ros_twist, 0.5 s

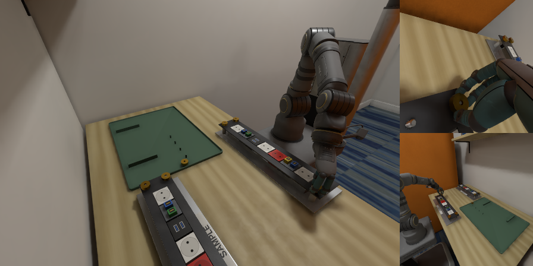R 379 318 63, 0 0 -100, 83 56 0, 13, tips 7 25 103, 20 52 105, 1 50 104. Base. Camera 795 451 453, -40 -73 -55, -87 50 -3

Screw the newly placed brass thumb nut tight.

twist: {linear: {x: 0.001, y: 0.000, z: 0.000}, angular: {x: 0.01, y: -0.01, z: -0.42}}
gripper: {position: 0.000}
thumb: {thumb_x: 0.005, thumb_y: -0.001, thumb_z: 0.000}
index: {index_x: 0.002, index_y: -0.002, index_z: -0.003}
middle: {middle_x: 0.000, middle_y: 0.000, middle_z: 0.000}
cmd_vel: {linear: {x: 0.000, y: 0.000}, angular: {z: 0.000}}
